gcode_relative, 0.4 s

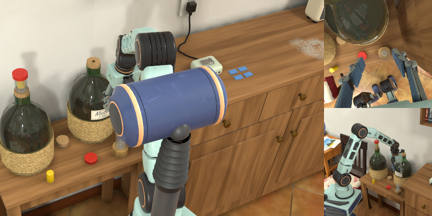R 471 -279 243, 17 -5 -98, -31 -95 -1, 68. Base. Camera -465 710 1507, 44 -59 -68, -73 -67 11

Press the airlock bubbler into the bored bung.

G91 G1 X-24.6 Y-4.5 Z-70.9 A-0.1 B-0.1 C-3.0 S68.4
